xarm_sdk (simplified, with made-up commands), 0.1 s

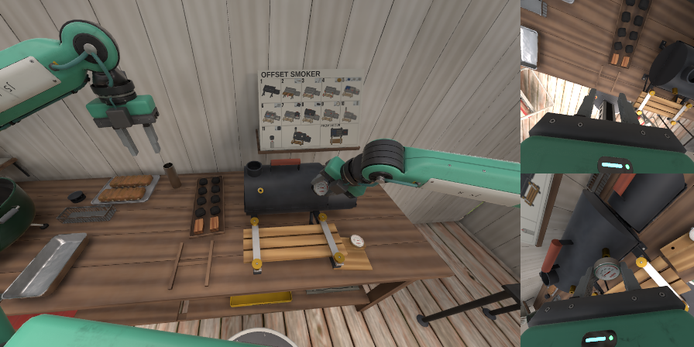R 543 -146 279, 43 32 -84, -35 -80 -48, 48. L 477 336 433, -1 0 -100, 34 -94 -1, 42. Base. Head 6 41. Camera 139 9 674, 75 8 -66, 10 -99 0
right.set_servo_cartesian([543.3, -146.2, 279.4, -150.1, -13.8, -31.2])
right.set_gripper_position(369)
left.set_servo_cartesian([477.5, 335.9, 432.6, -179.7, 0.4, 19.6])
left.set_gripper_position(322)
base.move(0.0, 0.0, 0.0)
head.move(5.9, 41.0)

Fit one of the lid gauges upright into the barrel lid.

right.set_servo_cartesian([548.3, -145.4, 274.6, -150.0, -13.9, -31.2])
right.set_gripper_position(292)
left.set_servo_cartesian([476.9, 336.0, 432.9, -179.7, 0.4, 19.6])
base.move(-0.1, 0.1, 0.0)
head.move(5.8, 41.0)
